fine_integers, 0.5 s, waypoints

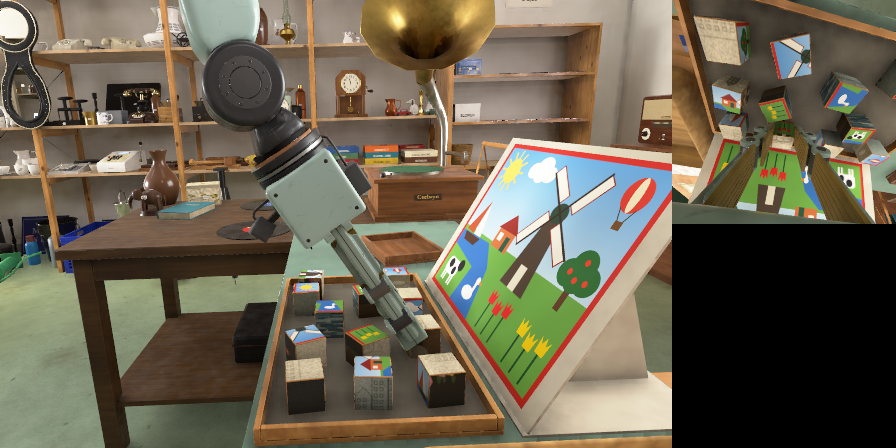R 852 -111 52, 53 5 -85, -9 100 0, 39. Camera 760 -625 307, 2 97 -24, 100 -3 -3
85208,-11052,5248,-1213,25805,384,3940

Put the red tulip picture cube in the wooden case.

85239,-10846,7802,-1100,25812,346,2946
